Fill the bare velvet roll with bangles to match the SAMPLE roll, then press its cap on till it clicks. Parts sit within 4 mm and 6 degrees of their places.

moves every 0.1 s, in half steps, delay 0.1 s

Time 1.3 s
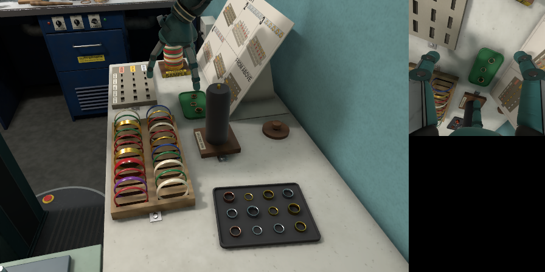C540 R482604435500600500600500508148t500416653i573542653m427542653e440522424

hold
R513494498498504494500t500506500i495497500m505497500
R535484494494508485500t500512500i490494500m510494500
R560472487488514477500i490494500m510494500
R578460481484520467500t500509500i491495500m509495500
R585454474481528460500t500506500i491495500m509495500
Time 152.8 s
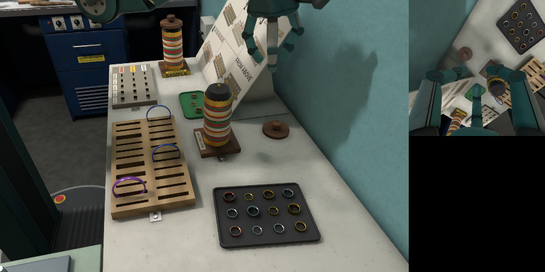C540 R541572394514599498408512462042t500471653i525514653m475515652e458543403

B520500515
hold
hold
hold
R502500499
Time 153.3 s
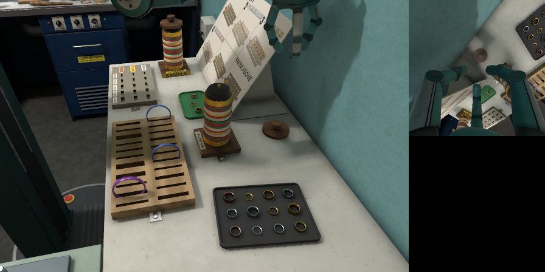C540 R547571402514599498410512459042t500471653i525514653m475515652e464543406

hold
hold
hold
hold
R497524500
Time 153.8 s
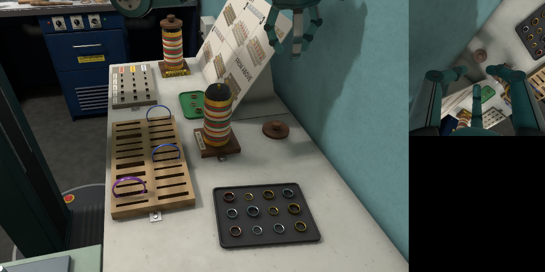C540 R547571402514599498410512459042t500471653i525514653m475515652e464543406

R500552500
R501576502
R501586502
R498590501
R497588500
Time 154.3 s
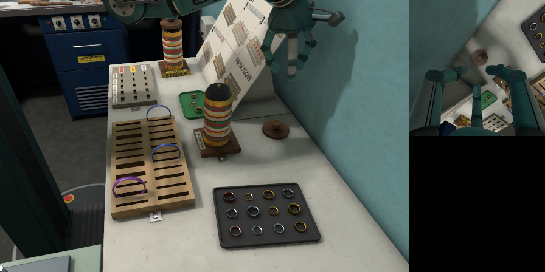C540 R547588402514599498410512459042t500471653i525514653m475515652e459548407

R499588498
R500590500
R500586500
R500582500
R500568500
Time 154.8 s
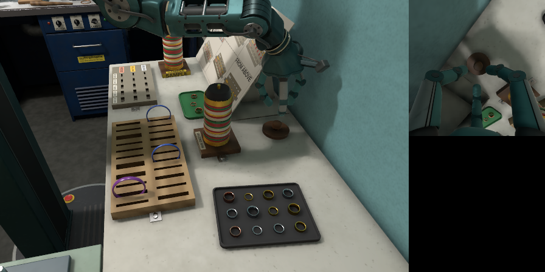C540 R547612402514599499410512459042t500471653i525514653m475515652e459548407

R500552500
R500536500
R500522500
R500510500
R500504500
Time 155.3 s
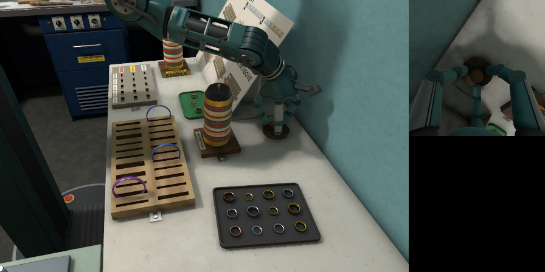C540 R547623402514599499410512459041t500471653i525514653m476514652e462545406

Rm499501501
hold
Rt500503500i497498500m501500501
Rt500509500i492496500m506497501
Rt500513500i489494500m509495501
Rt500508500i494496500m510494501
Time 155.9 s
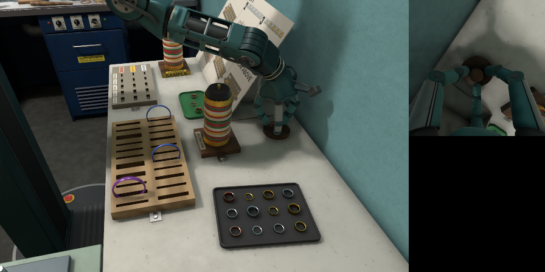C540 R547623402514599499410512459029t500478653i519511653m480512652e462545406

Rt500500499m504498500
Rt500504498i496498498
Rt500511496i488493494m505497496
Rt500517494i482489490m513493493
R498498501t500519491i478487487m518489489
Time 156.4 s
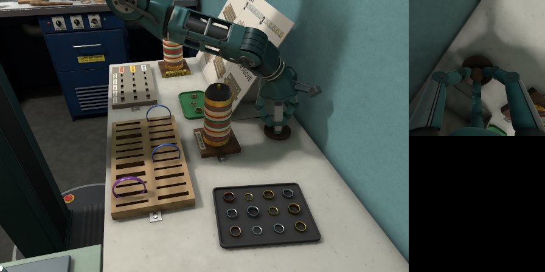C540 R547623402514599498410512459020t500481653i518510653m488507650e462545406

R498486501i478487487m515491491
R500468500i478486487m513492492
R497444500t500513494i483490491m507496496
R493422497i484490491
R485404496t500514494i483489491m508495496
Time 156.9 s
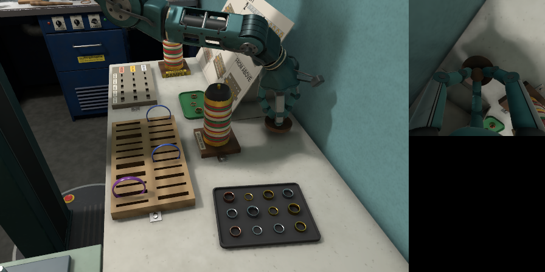C540 R546612402514599498410513459019t500481653i518510653m488507650e457550407

R478392493t500516493i481488489m511494494
R465388488501502502500t500517492i479487488m513493493
R451396483501504504500t500518492i478486487m514492492
R432410477i478486487m513493492
R415428474501504504500i478486487m513493492
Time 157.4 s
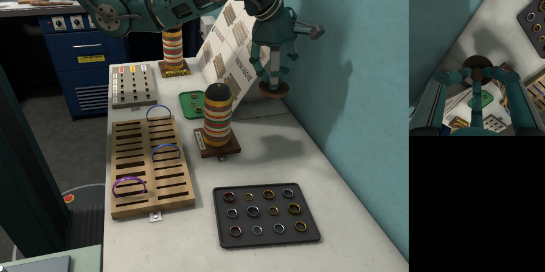C540 R535584398514599498409512460018t500481653i517510653m489506650e451555406

R400452470t500518491i479486487
R395474469i479486487
R409494472501504504500i479486487
R429506477i479486487m513493492
R452512485501502504500i479485487m513493492
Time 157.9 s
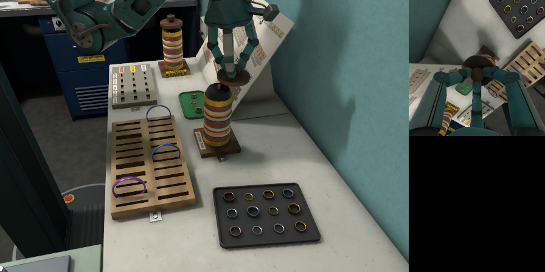C540 R510578391513599498407511464018t500481653i517510653m489506650e438563403

R471512491500502503500t500515493i482487489m510495494
R488508496t501514494i484488491m508496496
R494504499501502502500t501513494i484488491m507497496
R500500500i484488491m508496496
Rt501513494i484488491m508496496
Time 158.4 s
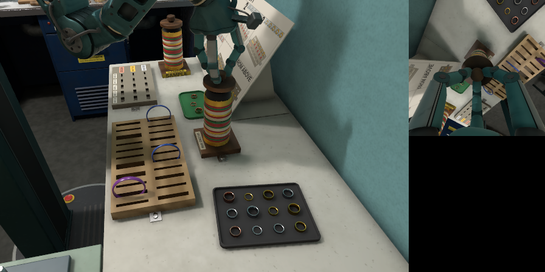C540 R506580390511599499407510465019t500481653i518510653m488507650e435564403

Rt501513494i484488491m508496496
Rt501513494i485488491m508496496
R498500501499500498500t501513494i485488491m508496496
R496502505497500495500t501513494i485488491m508496496
R496506505497500492500t501513494i485488491m508496496
R498508504t501513494i484488491m508497496
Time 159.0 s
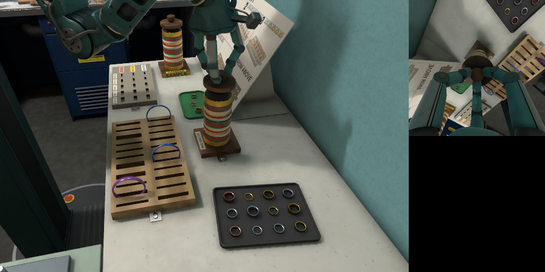C540 R506580390513599497407512465019t500481653i518510653m488507650e433566405

R498510501t501513494i484488491m508497496
R500512500t501513494i484488491m508497496
R500512500t501513494i484487491m508497496
Rt501513494i484487491m508497496
Rt501513494i484487491m508497496
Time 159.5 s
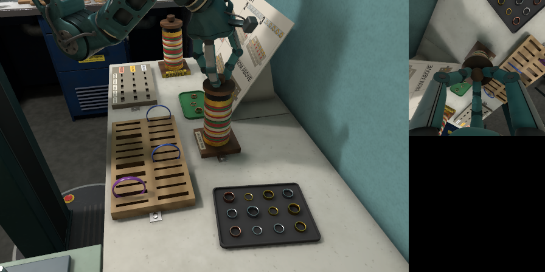C540 R506582390515599497407513465019t500481653i517510653m488507650e431566405

Rt501515493i483486490m510496495
Rt501514494i484487491m508497496
R500506500t501514493i483487490m509496495
R500512500t501516493i482485489m511495494
R500518500t501517491i480484487m513494492
R500522500t501518491i480484487m513494492
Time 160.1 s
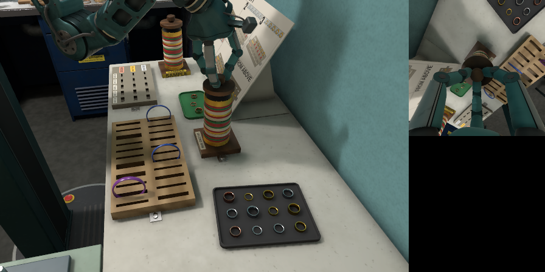C540 R506583390516599497407514465018t500481653i517510652m489506650e431567405

R500524500t501518491i480484487m513494493
Rt501518492i480484488m513494494
Rm514492492
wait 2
R500510500
R500500500
R502494499
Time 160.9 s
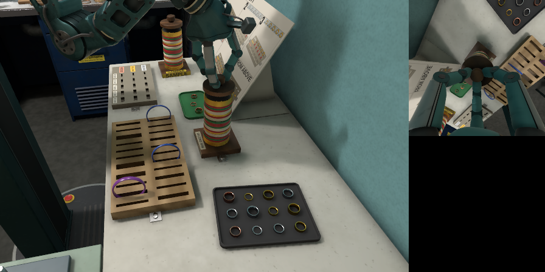C540 R506583390516599497407514465018t500481653i517510652m489506649e431567405

R500490500
R500490500t500515493i481489490m511493494
Rt500517492i479488488m513492492
Rt500518491i478487487m514492491
hold
Rt500514494i483490491m511494494
R500496500t500505498i494497497m504498498
R500500500t500499500i501500500m499500500
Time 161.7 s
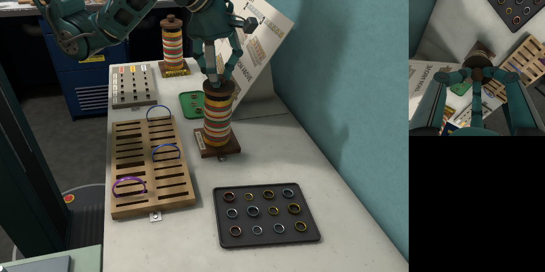C540 R506582390514599497407512465019t500481653i518510653m489507650e431566405

Rt500499500i501501500m499501500
R500502500t500498500i501501500m498501500
Rt500498500i502501500m498501500
Rt500494499i504503499m495503500
Rt500495499m492504501
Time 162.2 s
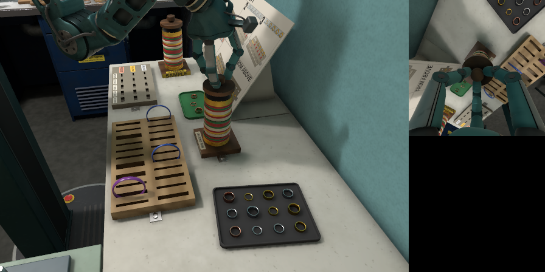C540 R506582390515599497407513465025t500478653i520512653m486508651e431566405

Rt500497499i502501499
Rm495503502
R500500500t500498500i502501500m495503501
R500494500t500497500m495503501
R500486500m495503501
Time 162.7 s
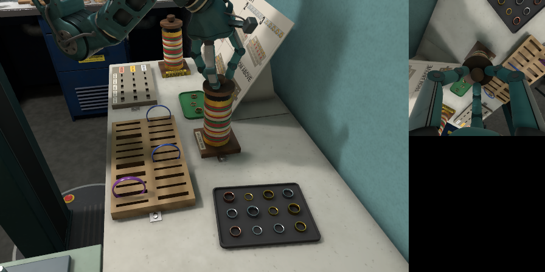C540 R506582390515599497407513465036t500473652i524514652m478513652e431566405

R494470499499500496500
R485454496497500492500
R464440487497500490500
R439436477499500491500
R422446470497500492500
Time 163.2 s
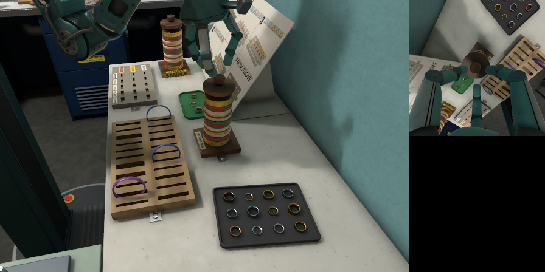C540 R501571388521598495408518465042t500471652i525514652m474515653e431566403

R416460469497500492500
R427474473499500491500
R447486481498500494500
R471496491498500497500
hold
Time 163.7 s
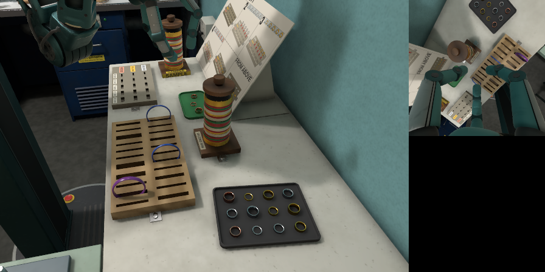C540 R483562382529595493410525464042t500471652i525514652m474515653e423568400

R500500500
hold
hold
hold
hold
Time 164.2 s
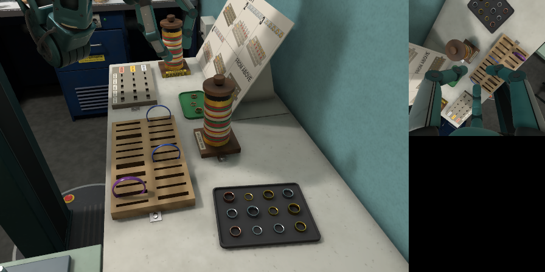C540 R483563382529595493410525464042t500471652i525514652m474515653e423568400

hold
hold
hold
hold
hold
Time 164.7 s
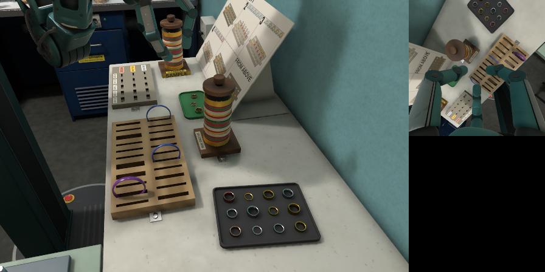C540 R483563382529595493410525464042t500471652i525514652m474515653e423568400

hold
hold
hold
hold
hold
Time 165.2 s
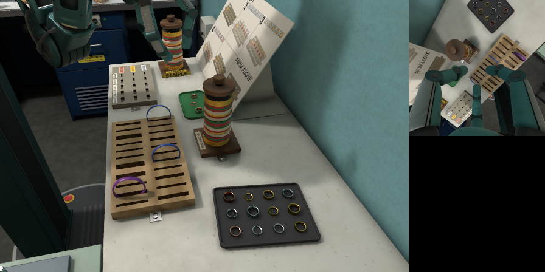C540 R483563382529595493410525464042t500471652i525514652m474515653e423568400

done
